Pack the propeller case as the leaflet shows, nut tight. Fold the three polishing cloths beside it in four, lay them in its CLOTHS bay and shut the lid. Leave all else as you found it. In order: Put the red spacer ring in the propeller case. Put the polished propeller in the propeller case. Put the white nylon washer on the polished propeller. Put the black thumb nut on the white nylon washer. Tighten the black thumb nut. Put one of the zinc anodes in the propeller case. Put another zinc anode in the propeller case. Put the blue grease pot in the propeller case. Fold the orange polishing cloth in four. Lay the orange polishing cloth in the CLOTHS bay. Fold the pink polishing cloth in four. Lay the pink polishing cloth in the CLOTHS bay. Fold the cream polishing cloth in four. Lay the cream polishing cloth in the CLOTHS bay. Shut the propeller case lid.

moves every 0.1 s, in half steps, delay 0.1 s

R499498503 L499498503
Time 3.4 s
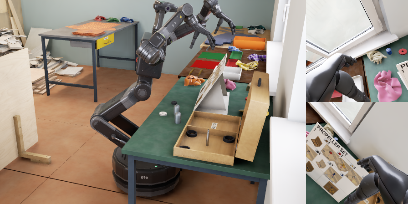C521 R570602725500600500600500496096t515488623i521606624m504606625r487607622l472604602e494603693 L620598820500600500400500504096t515512623i521394624m504394625r487393622l472396602e584592887

R497492503 L497492503
R494478502499500498500e488478503 L494476502499500498500e501496487
R493458503e478454504 L493458503e497484482
R493444503e472434507 L490444502e493468481
R494440502e476426510 L493438503e486458482
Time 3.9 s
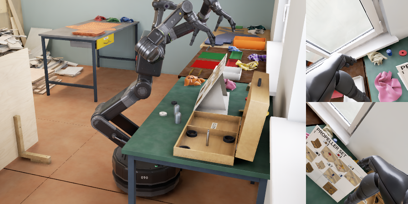C521 R569597725501600500600499496096t515488623i521606624m504606625r487607622l472604602e492598694 L619592820501600500400501504096t515512623i521394624m504394625r487393622l472396602e584591885

R499442503e478430509 L499442503e487456484
R501450502e483440507 L503452503e489460489
R501458504e486448503 L503462501e490466491
R501460502e488452503 L501464502e493468492
R503458501e488450503 L501460502e492466490
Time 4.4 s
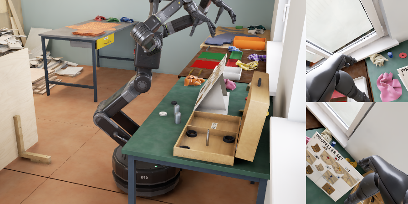C521 R569584725501600500600499496096t515488623i521606624m504606625r487607622l472604602e487581696 L619579820500600500400500504096t515512623i521394624m504394625r487393622l472396602e581581882

R503460501e490450502 L501462504e493466492
R503468503e493454498 L503468503e495470493
R503482503500500500500e497470497 L503484503e499482496
L503496501501500502500
hold
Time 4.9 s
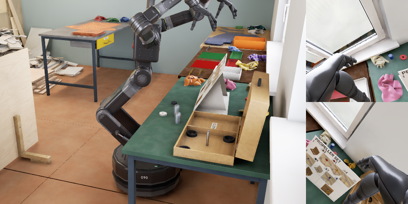C521 R570577725500600500600500496096t515488623i521606624m504606625r487607622l472604602e485568697 L619572820501600500400501504096t515512623i521394624m504394625r487393622l472396602e580573881

R501496502500500500500
hold
R498496505
B500500499
B502499490
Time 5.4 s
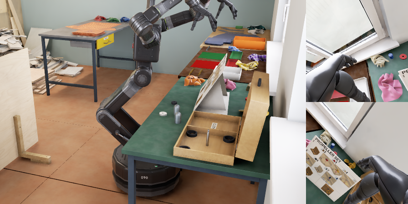C521 R570577725500600500600500496096t515488623i521606624m504606625r487607622l472604602e485568697 L620573820500600500400500504096t515512623i521394624m504394625r487393622l472396602e580574881

B505496474
B509493457
B512491444
B513490434
B514489429
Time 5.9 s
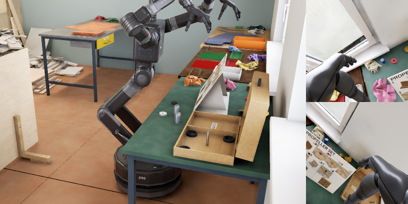C521 R559577712500600500598500483096t515488623i521606624m504606625r487607622l472604602e474569696 L621573800500600500402500518096t515512623i521394624m504394625r487393622l472396602e588573868

B514489429
B513490435
B511491444
B508493458
B505496474
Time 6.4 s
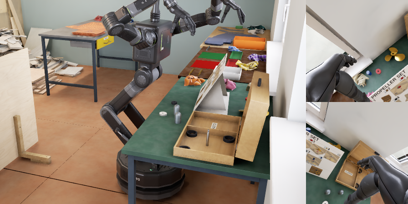C521 R538577695500600500592500460096t515488623i521606624m504606625r487607622l472604602e450568698 L618573766500600501408500540096t515512623i521394624m504394625r487393622l472396602e602573839

hold
hold
hold
hold
hold
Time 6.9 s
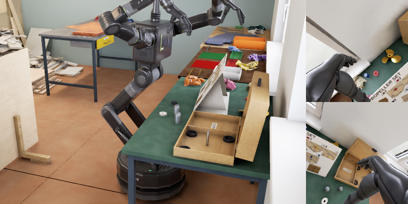C521 R534577694500600500591500458096t515488623i521606624m504606625r487607622l472604602e445568700 L617573762500600500409500542096t515512623i521394624m504394625r487393622l472396602e603574833

hold
R501498502 L501498502
Li501500500r500516501l500505502
Li502500500m501500500r500543492l502529507
Lm502500500r502563465l506558492
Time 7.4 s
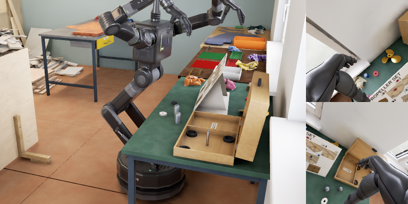C521 R534577693500600500591500458096t515488623i521606624m504606625r487607622l472604602e445568700 L617573762500600501409500542096t515512623i522395624m504394625r487402622l472399604e603573833

Li502500500r503549448l507559464
Lr503524456l505535455
Lr501504479l501509468
Ll500499486
L501500504t500499500i500504501m500502500r500499496l501499494
